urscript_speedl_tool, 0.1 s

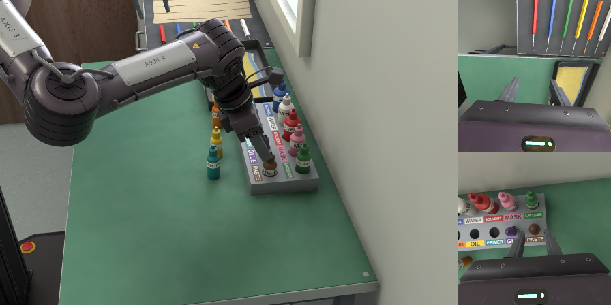R 63 711 920, 41 91 5, 13 0 -99, 38. L -201 659 1444, 20 98 2, 97 -21 13, 60. Base. Camera 1610, 0 62 79, 100 1 0

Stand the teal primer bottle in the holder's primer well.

speedl(in_tool([-0.064, -0.013, -0.072, 0.00, 0.00, 0.00]), a=5) # right
rq_move(152) # right
speedl(in_tool([0.000, 0.000, 0.000, 0.00, 0.00, 0.00]), a=5) # left
rq_move(116) # left
set_base([0.000, 0.000, 0.00])
